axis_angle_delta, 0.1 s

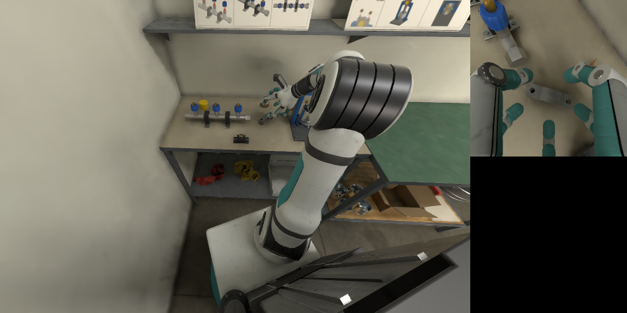R 580 -229 101, 54 34 -77, -9 -89 -45, 74, tips 0 -45 147, 42 -14 147, 26 36 147, -26 36 147, -43 -14 146. Base. Camera 12 160 571, 57 -20 -80, -33 -94 0

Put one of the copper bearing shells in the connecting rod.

position: 2.7 0.0 0.4; rotation: -0.75 -0.51 0.43 15.1; gripper: 7.3; thumb: 0.0 0.0 0.0; index: 0.0 0.0 0.0; middle: 0.0 0.0 0.0; ring: 0.0 0.0 0.0; little: 0.0 0.0 0.0
base: 0.0 0.0 0.0
